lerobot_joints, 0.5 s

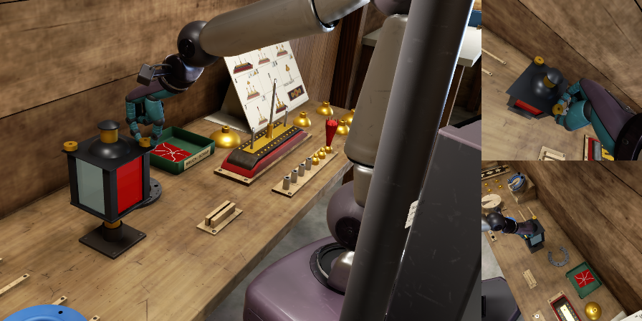R joints -16 2 1 113 -1 28 2, 485 139 234, 0 0 -100, 96 27 0, 9, tips 11 29 124, 18 62 125, 7 45 70, -10 42 61, -21 40 56. Torso joints 646. Camera -295 596 665, 65 -60 -46, -64 -76 8
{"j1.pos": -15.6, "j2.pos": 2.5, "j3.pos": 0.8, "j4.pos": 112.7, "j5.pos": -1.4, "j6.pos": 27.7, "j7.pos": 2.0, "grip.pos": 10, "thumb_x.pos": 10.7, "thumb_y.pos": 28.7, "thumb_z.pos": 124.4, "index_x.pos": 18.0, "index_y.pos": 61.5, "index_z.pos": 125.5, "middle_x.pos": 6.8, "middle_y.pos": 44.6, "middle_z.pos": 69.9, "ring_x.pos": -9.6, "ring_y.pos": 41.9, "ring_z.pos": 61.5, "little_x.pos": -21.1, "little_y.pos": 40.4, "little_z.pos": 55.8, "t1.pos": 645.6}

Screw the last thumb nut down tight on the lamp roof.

{"j1.pos": -15.7, "j2.pos": 2.5, "j3.pos": 0.8, "j4.pos": 112.7, "j5.pos": -1.6, "j6.pos": 27.7, "j7.pos": 2.2, "grip.pos": 17, "thumb_x.pos": 10.8, "thumb_y.pos": 24.5, "thumb_z.pos": 124.1, "index_x.pos": 19.4, "index_y.pos": 66.1, "index_z.pos": 125.2, "middle_x.pos": 6.8, "middle_y.pos": 44.5, "middle_z.pos": 69.5, "ring_x.pos": -9.6, "ring_y.pos": 41.9, "ring_z.pos": 61.5, "little_x.pos": -21.4, "little_y.pos": 40.4, "little_z.pos": 55.6, "t1.pos": 645.6}
